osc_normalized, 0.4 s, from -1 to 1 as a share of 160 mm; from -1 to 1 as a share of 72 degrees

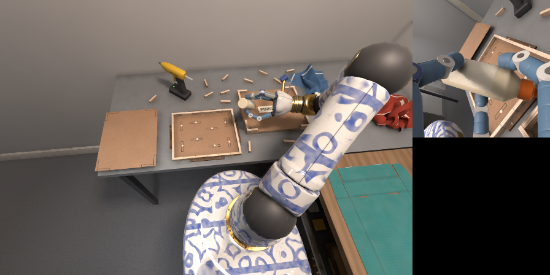R 458 -62 147, 29 94 -16, 7 -19 -98, 46, tips 0 -31 146, 25 15 145, -28 17 146. Base. Head -6 60. Camera 6 145 703, 49 -5 -87, -10 -100 0

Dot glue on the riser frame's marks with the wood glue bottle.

[0.241, -0.698, 0.002, -0.250, -0.377, -0.131, 0.56, 0.000, 0.000, 0.000, 0.000, 0.000, 0.000, 0.000, 0.006, 0.000, 0.000, 0.000, 0.000, 0.000, 0.000]
